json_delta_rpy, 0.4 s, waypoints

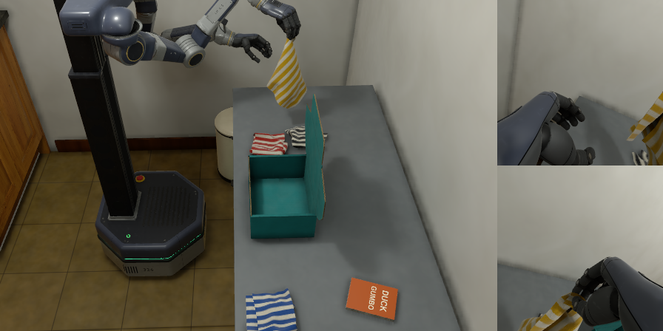R 619 -26 1163, 33 -17 -93, 83 -42 37, 0, tips 16 44 122, 21 58 125, 4 58 124, -13 55 122, -28 57 109. L 529 124 984, 58 -64 -50, -79 -59 -16, 43, tips 15 -18 124, 21 -76 125, 4 -76 125, -12 -76 122, -27 -78 109. Base. Camera 455 -1609 2044, 1 72 -69, 100 -1 0

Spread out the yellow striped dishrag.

{"right": {"position": {"x": -2.8, "y": -5.2, "z": -0.7}, "rotation": {"roll": -0.1, "pitch": 0.1, "yaw": -4.8}, "grip": 0.01, "thumb": {"thumb_x": 0.3, "thumb_y": 4.7, "thumb_z": -2.2}, "index": {"index_x": -0.4, "index_y": -4.7, "index_z": -1.5}, "middle": {"middle_x": 0.1, "middle_y": -1.4, "middle_z": -0.6}, "ring": {"ring_x": 0.0, "ring_y": 0.4, "ring_z": 0.0}, "little": {"little_x": 0.1, "little_y": 0.0, "little_z": 0.0}}, "left": {"position": {"x": 17.7, "y": -43.3, "z": 5.0}, "rotation": {"roll": -10.1, "pitch": -0.4, "yaw": 8.1}, "thumb": {"thumb_x": 0.0, "thumb_y": 0.1, "thumb_z": 0.1}, "index": {"index_x": 0.0, "index_y": -0.1, "index_z": 0.0}, "middle": {"middle_x": 0.0, "middle_y": -0.1, "middle_z": 0.0}, "ring": {"ring_x": 0.0, "ring_y": -0.1, "ring_z": 0.0}, "little": {"little_x": 0.1, "little_y": -0.2, "little_z": 0.0}}, "base": {"forward": -0.2, "left": 0.1, "turn_left": 0.0}}
